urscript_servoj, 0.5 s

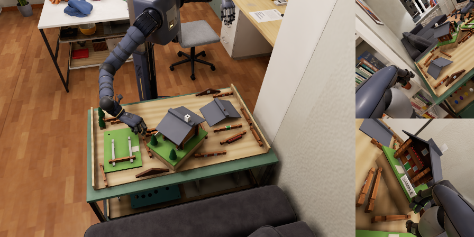R joints -39 30 67 93 91 -70 -74, 231 -639 126, 27 -13 -96, 94 27 23, 24, tips 15 28 124, 24 67 126, 6 66 125, -10 40 66, -22 39 60. L joints 30 66 -6 135 99 -71 -6, 389 190 379, 13 -22 -97, -48 84 -26, 96, tips 15 12 123, 21 -106 124, 4 -106 125, -13 -107 122, -28 -104 102. Torso joints 719. Base. Camera 761 -1304 1144, -28 61 -74, 91 42 -1
servoj([-0.6817, 0.5271, 1.1693, 1.6189, 1.5882, -1.2181, -1.2982]) # right
rq_move(192) # right
set_thumb([0.015, 0.028, 0.124]) # right
set_index([0.024, 0.067, 0.126]) # right
set_middle([0.006, 0.066, 0.125]) # right
set_ring([-0.010, 0.040, 0.066]) # right
set_little([-0.022, 0.039, 0.060]) # right
servoj([0.5254, 1.1471, -0.1043, 2.3525, 1.7205, -1.2457, -0.1099]) # left
rq_move(0) # left
set_thumb([0.015, 0.012, 0.123]) # left
set_index([0.021, -0.106, 0.124]) # left
set_middle([0.004, -0.106, 0.125]) # left
set_ring([-0.013, -0.107, 0.122]) # left
set_little([-0.028, -0.104, 0.102]) # left
set_torso([0.719])
set_base([0.000, 0.000, 0.0000])

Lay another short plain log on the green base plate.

servoj([-0.6471, 0.6280, 1.0072, 1.5008, 1.5620, -1.2916, -1.7970]) # right
rq_move(191) # right
set_little([-0.021, 0.039, 0.060]) # right
servoj([0.5267, 1.1473, -0.1049, 2.3525, 1.7207, -1.2464, -0.1093]) # left
set_base([0.000, 0.000, -0.0004])
